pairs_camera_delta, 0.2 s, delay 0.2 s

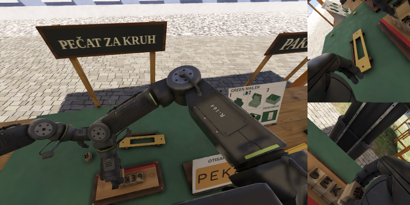R -130 273 426, 1 69 73, 22 71 -67, 23, tips 13 21 104, 20 56 105, 6 56 105, -9 35 47, -18 35 43. L -279 193 514, 1 69 72, -93 26 -24, 40, tips 13 -13 104, 20 -66 105, 5 -65 105, -8 -33 56, -18 -32 50. Base. Camera 611, 0 -69 -73

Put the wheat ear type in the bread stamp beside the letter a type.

R: position x=-33 y=+31 z=+6 rotation rx=-0.2 ry=+0.8 rz=+1.7 grip=-15 thumb thumb_x=+1 thumb_y=+17 thumb_z=-5 index index_x=-1 index_y=-8 index_z=-2 middle middle_x=-1 middle_y=-9 middle_z=-3 ring ring_x=+0 ring_y=+0 ring_z=+0 little little_x=+0 little_y=+0 little_z=+0 | L: position x=-25 y=-23 z=+14 rotation rx=+0.5 ry=-7.8 rz=-7.7 grip=-1 thumb thumb_x=+0 thumb_y=-1 thumb_z=+0 index index_x=+0 index_y=+0 index_z=+0 middle middle_x=+0 middle_y=+1 middle_z=+0 ring ring_x=+0 ring_y=+0 ring_z=+0 little little_x=+0 little_y=+0 little_z=-1 | base forward=+0 left=+0 turn_left=+0.0
